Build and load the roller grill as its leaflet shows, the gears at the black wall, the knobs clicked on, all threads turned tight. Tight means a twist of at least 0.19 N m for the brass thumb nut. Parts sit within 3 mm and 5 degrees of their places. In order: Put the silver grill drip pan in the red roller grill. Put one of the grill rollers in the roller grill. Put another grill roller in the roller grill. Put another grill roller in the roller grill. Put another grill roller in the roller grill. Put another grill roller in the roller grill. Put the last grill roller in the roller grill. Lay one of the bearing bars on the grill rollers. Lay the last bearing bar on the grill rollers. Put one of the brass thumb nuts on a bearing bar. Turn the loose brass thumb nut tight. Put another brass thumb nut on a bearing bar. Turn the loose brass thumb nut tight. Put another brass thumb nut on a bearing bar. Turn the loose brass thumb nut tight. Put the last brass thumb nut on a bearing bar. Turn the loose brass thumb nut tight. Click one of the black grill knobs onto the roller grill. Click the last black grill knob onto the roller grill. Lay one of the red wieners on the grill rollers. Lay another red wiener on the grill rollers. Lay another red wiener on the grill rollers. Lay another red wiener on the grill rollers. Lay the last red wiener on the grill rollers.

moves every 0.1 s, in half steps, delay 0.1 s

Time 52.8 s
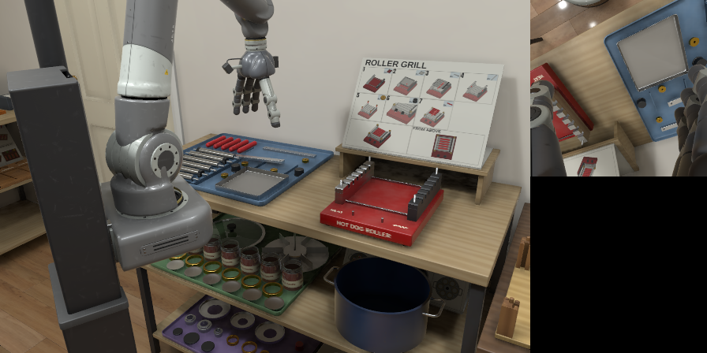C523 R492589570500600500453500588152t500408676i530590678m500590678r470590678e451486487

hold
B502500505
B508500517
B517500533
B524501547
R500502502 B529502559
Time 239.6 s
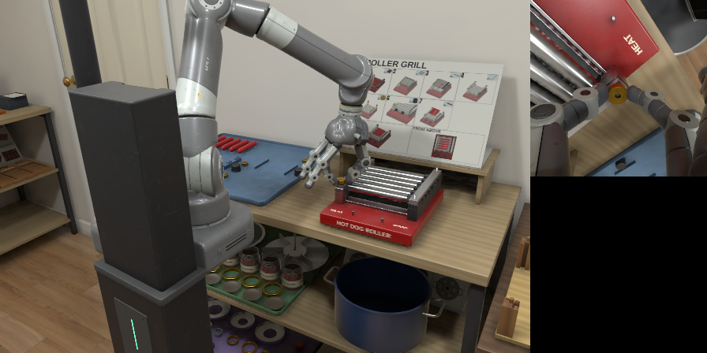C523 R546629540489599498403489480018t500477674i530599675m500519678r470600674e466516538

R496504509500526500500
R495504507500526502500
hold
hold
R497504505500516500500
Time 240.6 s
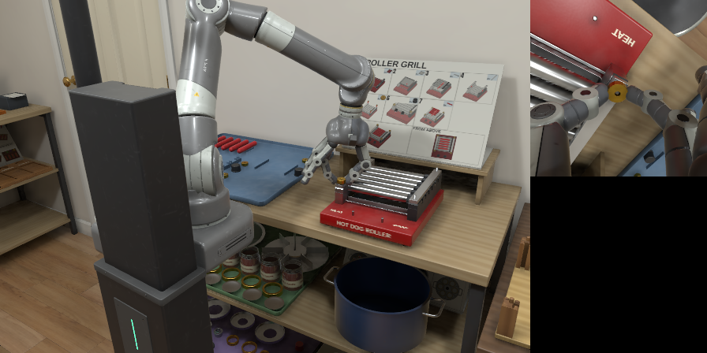C523 R546629541489599501401489509017t500477674i530597676m500517677r470596676e464519544

Rt500513496m500480491r500499500e498506509
Rt500501500m500499500r500499500e495512515
Rt500498500m500501500r500501500
Rt500497500m500502500r500501500
Rt500497500m500503500
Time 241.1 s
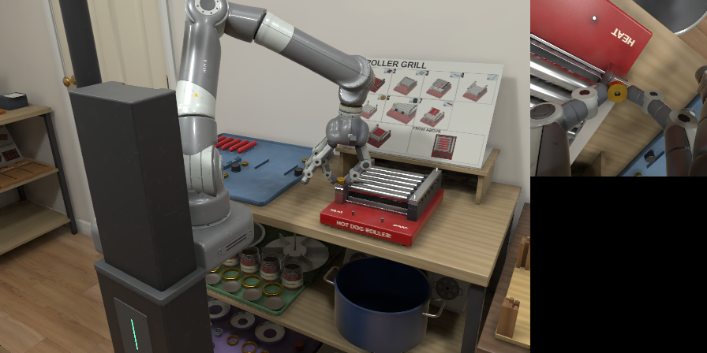C523 R546629541489599501401489510021t500475675i530597676m500519678r470596676e464521545

R498502500t500495500i500508496m500508500r500508496
Rt500493501i500516491m500508500r500517490
Rt500492501i500516490r500517490
Rt500491502i500512492r500516489
Rt500491502i500506495r500514490
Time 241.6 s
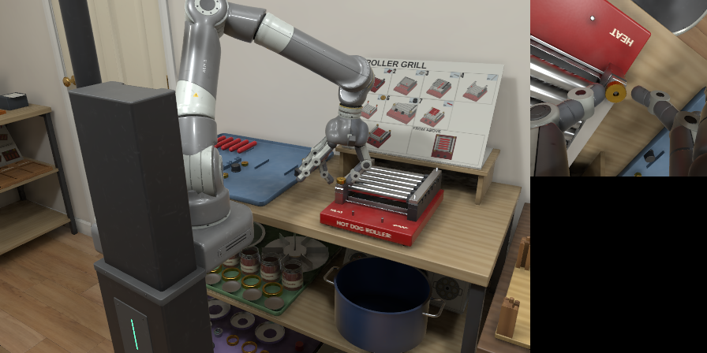C523 R546629541488599501401488510032t500471674i530612668m500527678r470609669e464520545

R502496502500496500500t500490502i500507495r500510492e497502505
R502486502500490500500t500490503r500507494e495502505
R500474502500482498500t500492502i500505496e488492492
R500464500501472496500t500502501i500505496e482480473
R498462498502462491500t500507499i500505496e475472458
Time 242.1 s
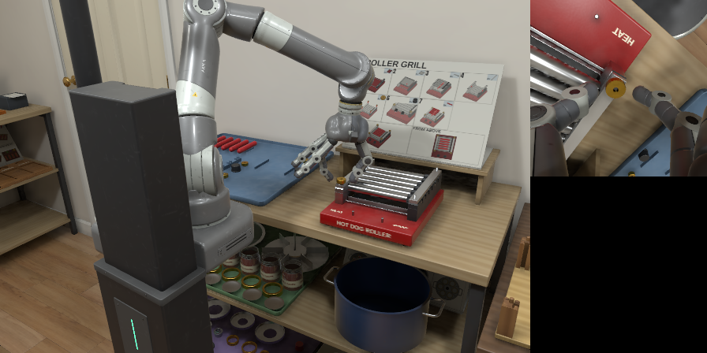C523 R546626541489599500401489502043t500462677i530616664m500528678r470624658e462520545

R500468498501458487500t500508499i500505496e471470449
R498476500502462489500i500505495e474474452
R498482500502472491500i500504496e482480465
R500488500501484496500i500504496e489488478
R500496500500494498500i500503497
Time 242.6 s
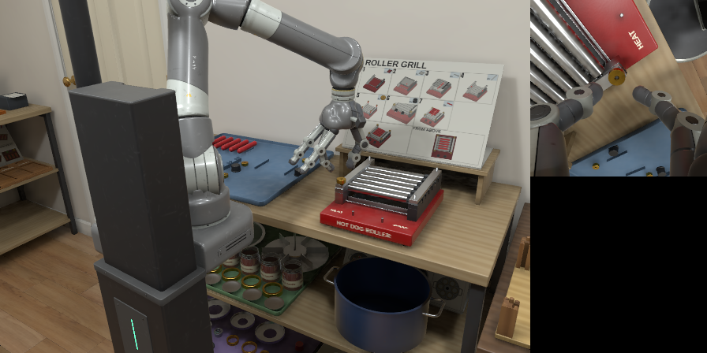C523 R546618541499600500406499467036t500469676i530620661m500528678r470624657e455512532

hold
hold
Ri500503497
R498500509i500503497
R496500528i500506495
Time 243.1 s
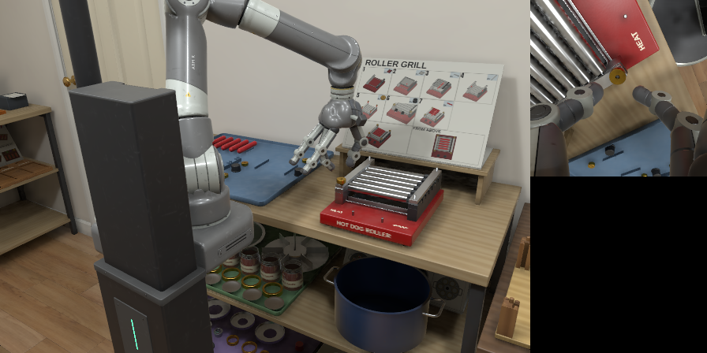C523 R546618541499600500406499466035t500469676i530618663m500528678r470624657e454513533

R491500553i500507494
R488500576500498500500
R482500598500494500500
R481500610502492500500
R480502617502488500500
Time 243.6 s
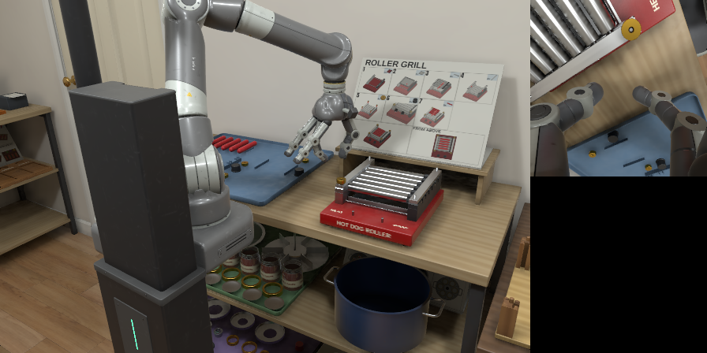C523 R543617561499600499407499464035t500469676i530624657m500528678r470624657e452516540

R478502619502484500500
R478502619500478500500
R480504619502472500500
R480504619502462502500
R480504617502452502500
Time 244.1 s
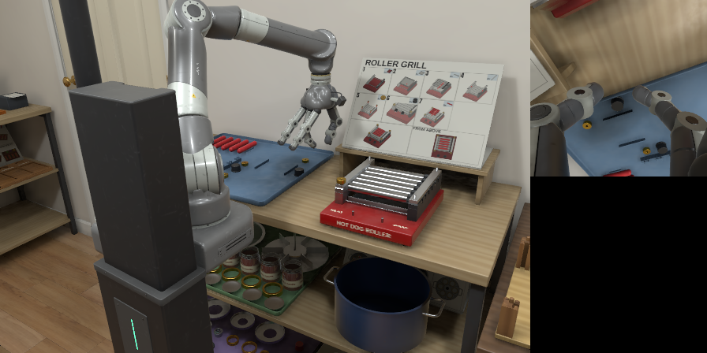C523 R538618593499600499416499445035t500469676i530625657m500528678r470624657e451525552

R481506610504444499500
R482508598504436499500
R486506581502432500500
R491506565504432499500
R493508553504430501500
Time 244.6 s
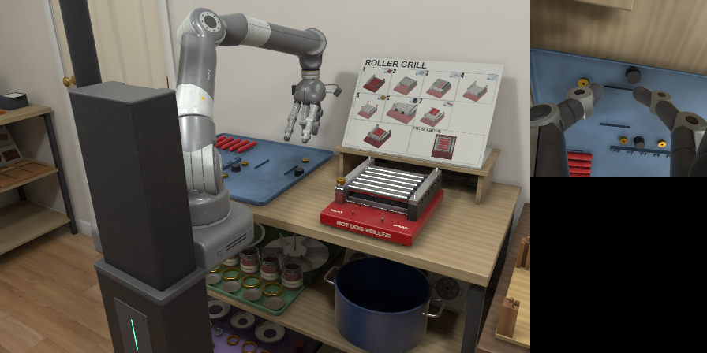C523 R533620620500600499460499409035t500469676i530625657m500528678r470624657e458532560

R493508544502430502500
R495512542502432500500
R493518544502432500500
R491526545502432500500
R493538542502432500500
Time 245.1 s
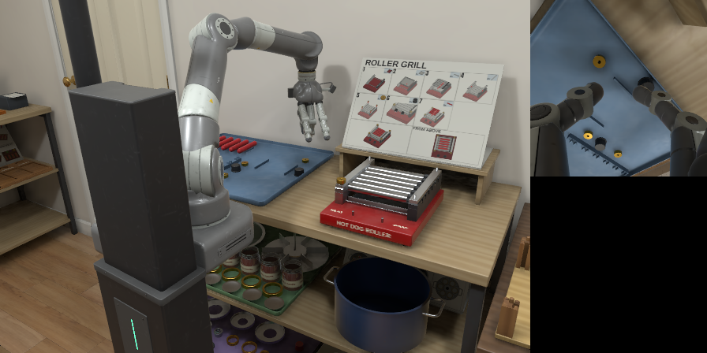C523 R531624633499600499525499403035t500469676i530625657m500528678r470624657e465536563

R494550538502438502500
R494562530502452502500
R498560519502470500500
R497548507502486500500
R498530500
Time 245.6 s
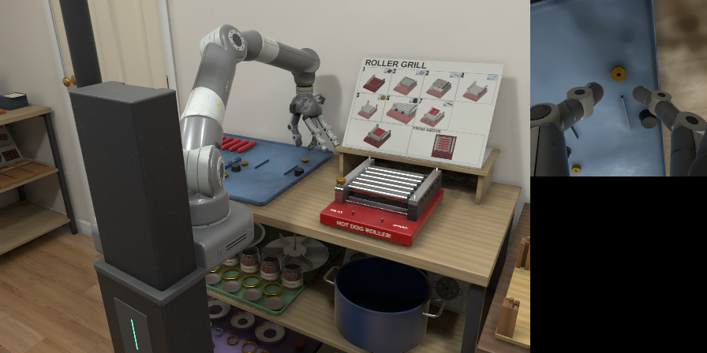C523 R530639642499600499565500424035t500469676i530625657m500528678r470624657e470543568

hold
R500502500
hold
hold
R502510502
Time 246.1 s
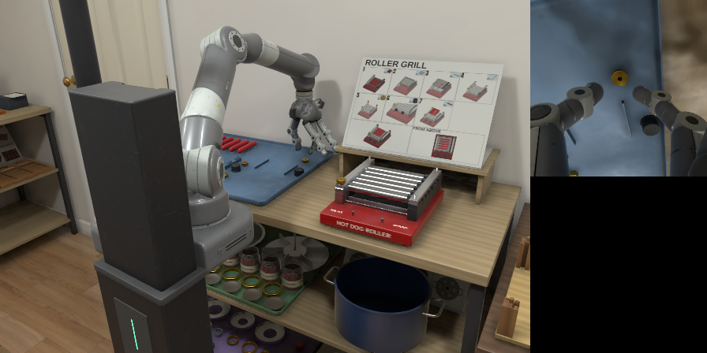C523 R530641641499600500566500425035t500469676i530625657m500528678r470624657e471544568

R504522501
R504534501
R502538500
R502534500
R500524500
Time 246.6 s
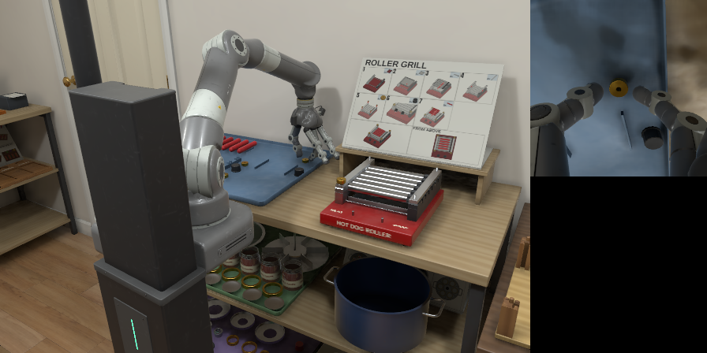C523 R531649642499600500565500424035t500469676i530625657m500528678r470624657e471547570

R500512500
hold
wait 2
Rt500504500m500497500
Rt500505500m500496500
hold
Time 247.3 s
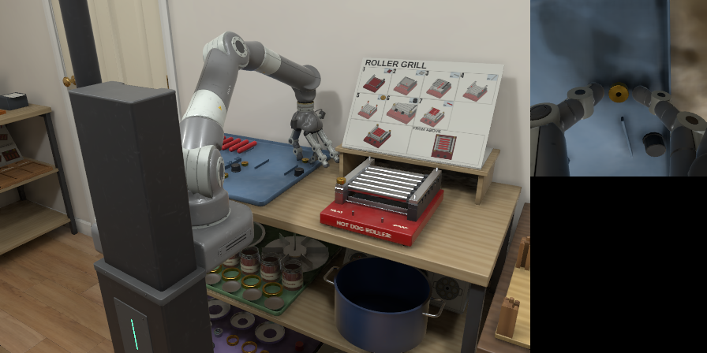C523 R531651642499600500565501424033t500470676i530625657m500527678r470624657e472548571

Rt500505500m500496500
Rt500505500m500496500
R500502498500500498500t500505500m500496500
Rt500505500m500496500
Rt500501500m500499500
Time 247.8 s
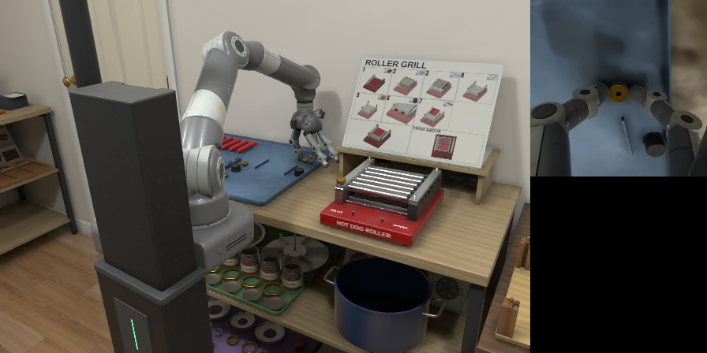C523 R531651642500600501565501424022t500476676i530625657m500522678r470624657e471548571

R502502500t500504498i500498501m500493497r500497502
Rt500508497i500495505m500486495r500493506
Rt500511496i500492506m500483494r500493506
Ri500492506r500492506
Rt500511496i500492506r500492506
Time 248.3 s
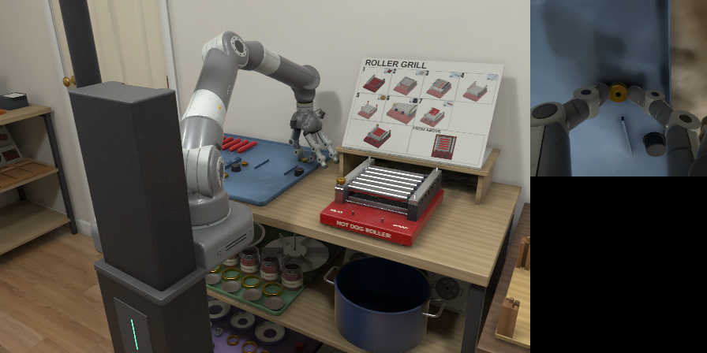C523 R531651642500600500565500424019t500477675i530619662m500519677r470618662e471548571

Ri500492505r500492506
Ri500492505r500492505
R500498500i500492505r500492505
R500482500i500492505m500484494r500492505
R500458500i500492505r500492505
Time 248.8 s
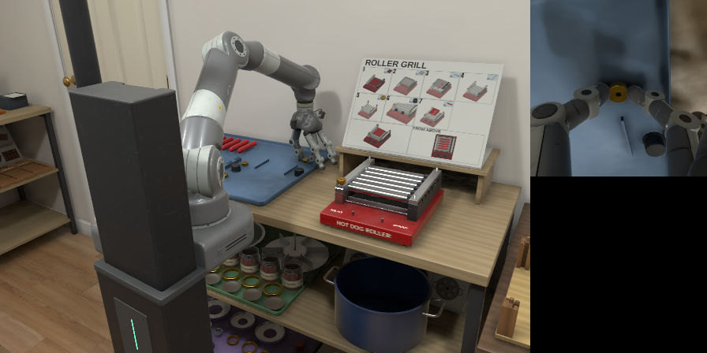C523 R531651642500600500565500424019t500477675i530607670m500520677r470606670e471548571

R499426496i500492504r500492504
R498402488i500492504
R492388473
R488390453i500496502r500497501
R478412427
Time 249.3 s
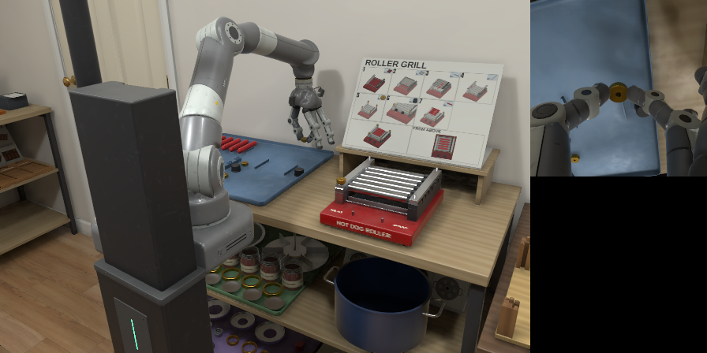C523 R530627638500600501565500424019t500477675i530596675m500520677r470597675e469538564

R473438401
R477466384498502502500
R492488377
R519500379
R547502384
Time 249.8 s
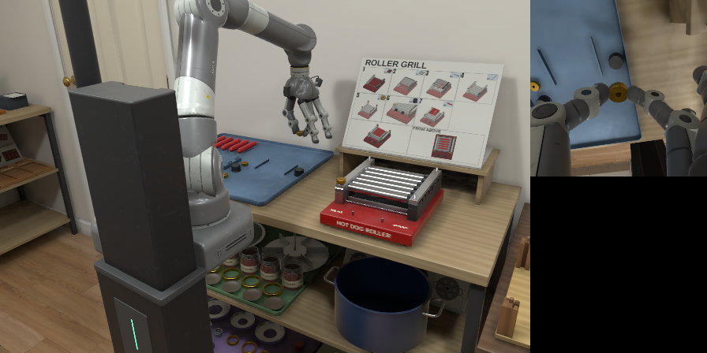C523 R525616609500600502565501424019t500477675i530595676m500520677r470595676e461517541

R572502395
R588502406498502500500
R597500416
R600500421
R605502428
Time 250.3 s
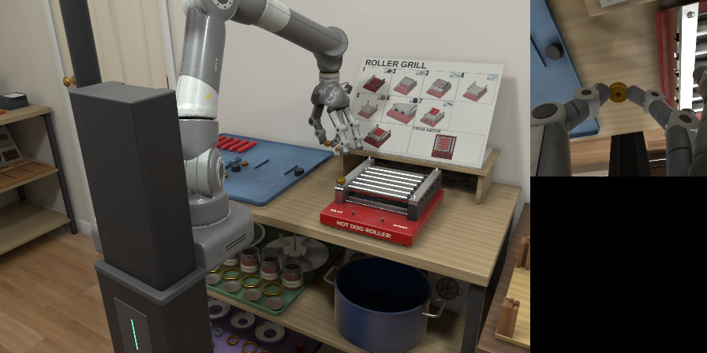C523 R546616582499600501564501423019t500477675i530595676m500520677r470595676e468512531

R609502434
R610504440
R615508443500502498500
R616510449
R618512457
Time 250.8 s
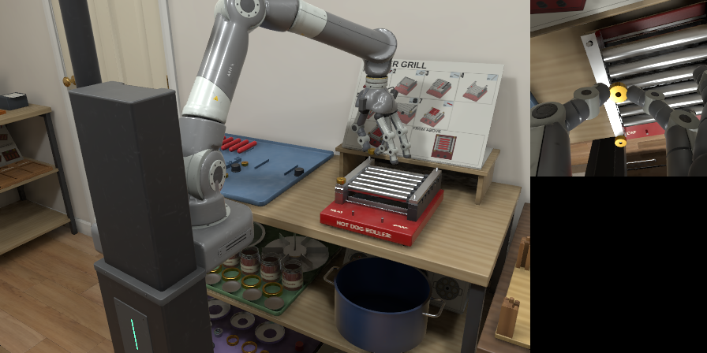C523 R576617564499600500564501423019t500477675i530595676m500520677r470595676e485519535

R619514462500502498500
R620518468
R613520476
R601520483
R574514492
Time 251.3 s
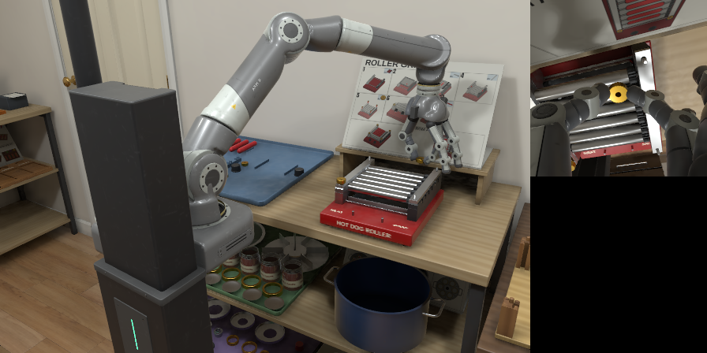C523 R608622555499600500563501422019t500477675i530595676m500520677r470595676e510535538

R547510498
R523502501
hold
hold
hold
